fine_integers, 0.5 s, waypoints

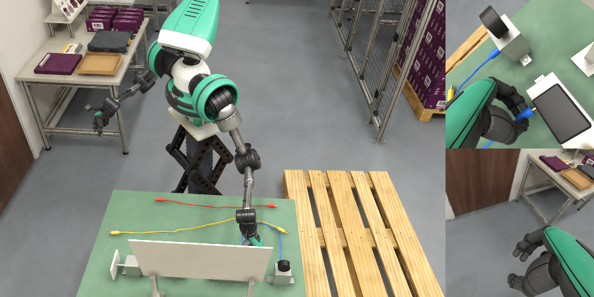R 381 -294 137, 31 9 -95, -7 -99 -12, 27, tips 15 26 125, 24 68 126, 6 68 125, -10 40 66, -21 39 60. L 170 650 51, 36 -24 -90, 69 -58 43, 8, tips 15 -38 123, 24 -62 125, 5 -60 124, -10 -43 56, -22 -42 51. Base. Camera 769 1290 1380, -45 -61 -66, -82 57 3
38111,-29403,13721,-29983,1303,-4714,2733,1471,2563,12485,2354,6810,12565,638,6781,12525,-1008,4003,6591,-2121,3880,5992,16984,64963,5140,24824,11709,3252,810,1515,-3784,12279,2384,-6151,12463,529,-6036,12422,-992,-4307,5613,-2172,-4155,5083,0,0,0

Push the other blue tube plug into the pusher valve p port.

38121,-29422,13709,-29984,1304,-4713,2713,1456,2569,12487,2350,6806,12567,634,6772,12508,-1012,4011,6589,-2093,3871,5995,17438,65562,5203,24827,11707,3251,0,1773,-6186,11179,2163,-4779,11966,510,-4823,11859,-1004,-4331,5604,-2133,-4155,5076,-1,-1,0
